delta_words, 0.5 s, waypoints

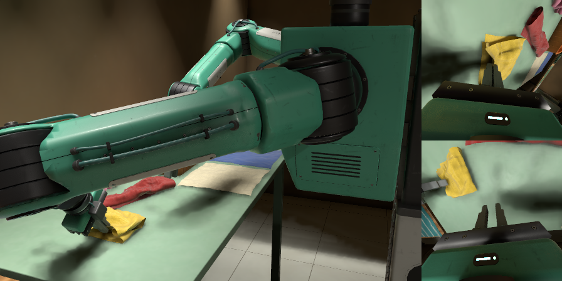R -110 366 1046, -20 97 -11, 45 20 87, 18. L -266 458 918, 23 77 60, 28 -64 71, 2. Base. Camera 489, 0 26 97, 100 1 0

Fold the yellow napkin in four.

R away 1 tipaway 0 L right 1 away 1 tipaway 0 open 1 B500500500
